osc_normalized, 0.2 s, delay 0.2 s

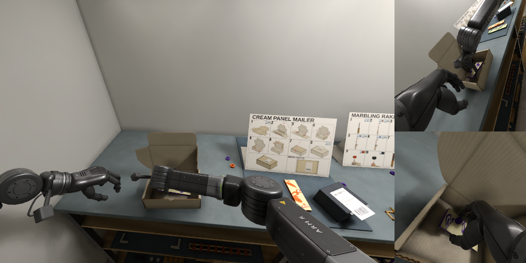R 506 132 44, 0 0 -100, 100 -4 0, 29, tips 19 16 124, 20 75 126, 6 45 63, -10 43 55, -22 42 50. L 383 300 181, 15 -14 -98, -70 69 -21, 25, tips 15 -27 124, 24 -67 125, 6 -66 125, -10 -40 66, -22 -39 60. Base. Head 0 35. Camera 80 4 650, 82 0 -57, 0 -100 0

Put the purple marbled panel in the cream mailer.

[-0.002, 0.005, -0.025, -0.006, 0.005, -0.001, 0.71, 0.000, 0.000, 0.000, 0.000, 0.000, 0.000, 0.000, 0.000, 0.000, 0.000, 0.000, 0.000, 0.000, 0.000, 0.000, 0.000, 0.000, 0.000, 0.000, 0.000, 0.000, 0.48, 0.000, 0.000, 0.000, 0.000, 0.000, 0.000, 0.000, 0.000, 0.000, 0.000, 0.000, 0.000, 0.000, 0.000, 0.000, 0.000, 0.000, 0.000, 0.000, 0.000]
